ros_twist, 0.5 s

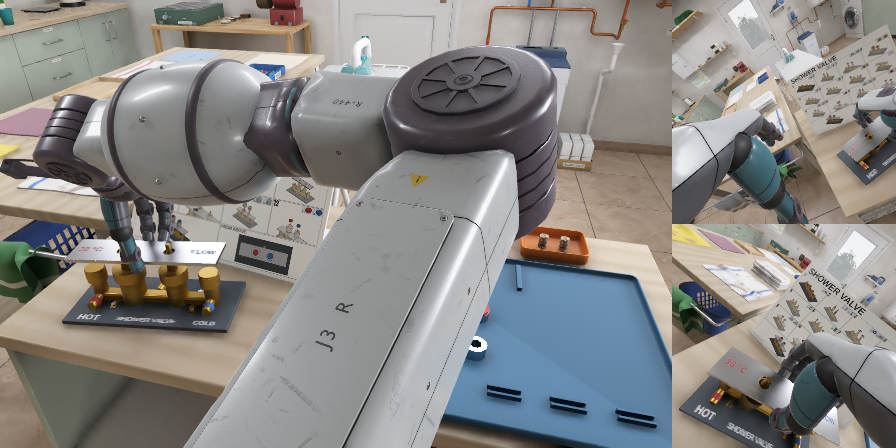R 742 98 115, 0 0 -100, 99 13 0, 52, tips 21 20 153, 34 92 155, 8 92 154. L 673 349 314, 0 0 -100, -100 0 0, 119, tips 21 14 152, 30 -130 154, 6 -130 154. Camera 165 -341 547, 84 19 -51, 22 -98 -1

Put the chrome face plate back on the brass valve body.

right_twist: {linear: {x: -0.001, y: 0.001, z: -0.005}, angular: {x: 0.00, y: 0.00, z: 0.00}}
right_gripper: {position: 0.037}
right_thumb: {thumb_x: 0.000, thumb_y: 0.000, thumb_z: 0.000}
right_index: {index_x: 0.000, index_y: 0.000, index_z: 0.000}
right_middle: {middle_x: 0.000, middle_y: 0.000, middle_z: 0.000}
left_twist: {linear: {x: 0.000, y: 0.000, z: 0.000}, angular: {x: 0.00, y: 0.00, z: 0.00}}
left_gripper: {position: 0.119}
left_thumb: {thumb_x: 0.000, thumb_y: 0.000, thumb_z: 0.000}
left_index: {index_x: 0.000, index_y: 0.000, index_z: 0.000}
left_middle: {middle_x: 0.000, middle_y: 0.000, middle_z: 0.000}
